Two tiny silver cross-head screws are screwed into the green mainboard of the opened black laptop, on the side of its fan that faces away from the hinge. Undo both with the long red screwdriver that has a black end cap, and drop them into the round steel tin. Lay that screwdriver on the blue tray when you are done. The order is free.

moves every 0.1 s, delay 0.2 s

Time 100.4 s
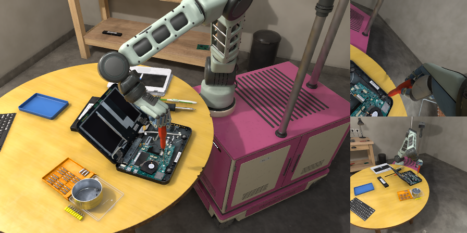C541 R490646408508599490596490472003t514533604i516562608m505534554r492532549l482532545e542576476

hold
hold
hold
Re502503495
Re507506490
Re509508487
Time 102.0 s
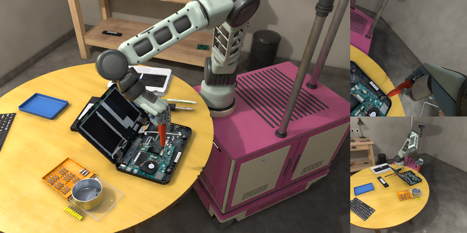C541 R490643408507599491594490467003t514533604i516562608m505534554r492532549l482532545e547577472

R503498505500549500500e528478550
R504498503500548500500e512475567
R504498503500543501500e494476574
R503498502500531501500e484484559
R503498500500523501500e484491542
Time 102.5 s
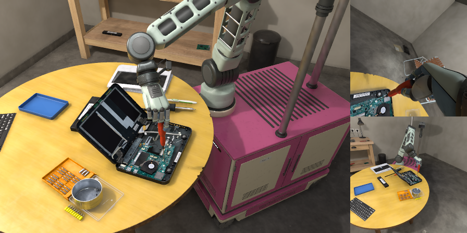C541 R491643409498599489534490406003t514533604i516562608m505534554r492532549l482532545e560566497

R503498500500520501500e489495530
R502499500500519501500e500497517
R502500499500524500500e529502494
R504499499500533500500e564510472
R505498499500540501500e584521457
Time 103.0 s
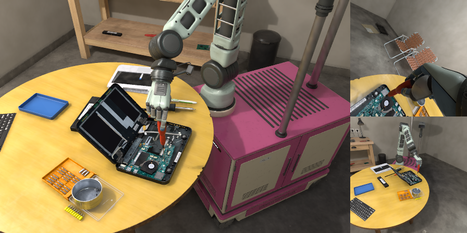C541 R492643410493599491488490401003t514533604i516562608m505534554r492532549l482532545e555561518

R504498498500542501500e588534446
R503499498500538500500e575540445
R502500499500522500500e541527466
R501500500500508501500e514510488
Re502502498
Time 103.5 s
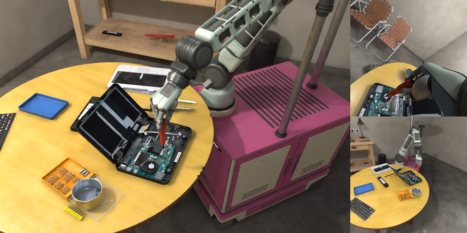C541 R493643410489599498428490431003t514533604i516562608m505534554r492532549l482532545e593574496

R500499501
hold
R500499501e492494506
Re483487515
Re477484520
